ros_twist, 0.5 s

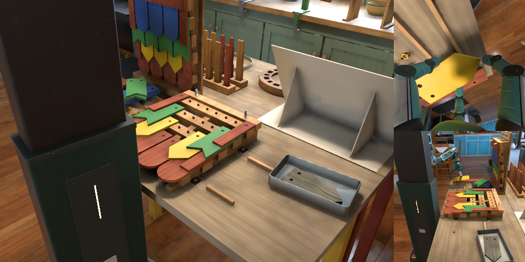R 315 -179 93, 16 7 -99, 77 62 17, 89, tips 0 -51 152, 50 29 153, -42 25 154. Base. Camera -787 204 633, 66 -53 -53, -62 -79 1

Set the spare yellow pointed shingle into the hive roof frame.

twist: {linear: {x: 0.000, y: -0.001, z: 0.070}, angular: {x: -0.07, y: -0.11, z: 0.00}}
gripper: {position: 0.074}
thumb: {thumb_x: 0.000, thumb_y: 0.000, thumb_z: 0.000}
index: {index_x: 0.000, index_y: 0.000, index_z: 0.000}
middle: {middle_x: 0.000, middle_y: 0.000, middle_z: 0.000}
cmd_vel: {linear: {x: 0.000, y: 0.000}, angular: {z: 0.000}}
